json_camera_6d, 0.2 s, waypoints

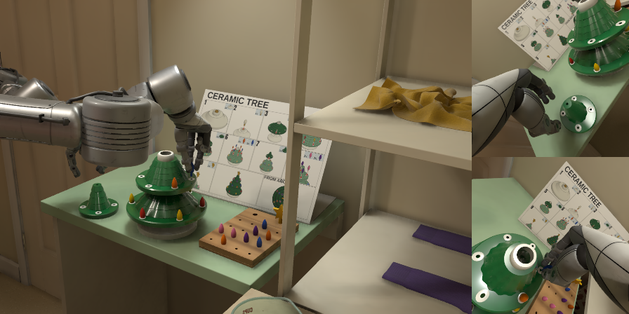R -107 18 1294, 1 96 27, 41 -26 88, 4, tips 16 36 134, 26 55 136, 7 58 135, -11 46 62. L -383 33 1400, -2 93 36, -82 19 -53, 44, tips 14 -21 134, 25 -81 135, 7 -81 135, -11 -44 71. Base. Camera 655, 2 -93 -36
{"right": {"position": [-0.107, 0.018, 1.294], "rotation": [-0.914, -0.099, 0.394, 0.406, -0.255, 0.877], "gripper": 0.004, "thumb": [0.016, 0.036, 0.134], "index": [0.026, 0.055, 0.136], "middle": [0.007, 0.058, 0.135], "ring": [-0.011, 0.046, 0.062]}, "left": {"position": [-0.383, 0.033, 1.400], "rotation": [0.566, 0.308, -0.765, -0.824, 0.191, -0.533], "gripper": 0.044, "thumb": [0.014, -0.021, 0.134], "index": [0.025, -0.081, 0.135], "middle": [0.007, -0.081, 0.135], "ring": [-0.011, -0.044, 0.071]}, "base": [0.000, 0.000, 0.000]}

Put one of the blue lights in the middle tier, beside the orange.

{"right": {"position": [-0.106, 0.020, 1.296], "rotation": [-0.914, -0.098, 0.395, 0.406, -0.255, 0.877], "gripper": 0.000, "thumb": [0.015, 0.042, 0.132], "index": [0.025, 0.052, 0.134], "middle": [0.006, 0.055, 0.134], "ring": [-0.011, 0.046, 0.062]}, "left": {"position": [-0.383, 0.033, 1.400], "rotation": [0.567, 0.294, -0.769, -0.824, 0.196, -0.532], "gripper": 0.044, "thumb": [0.014, -0.020, 0.134], "index": [0.026, -0.081, 0.135], "middle": [0.007, -0.081, 0.135], "ring": [-0.011, -0.044, 0.070]}, "base": [0.000, 0.000, 0.000]}
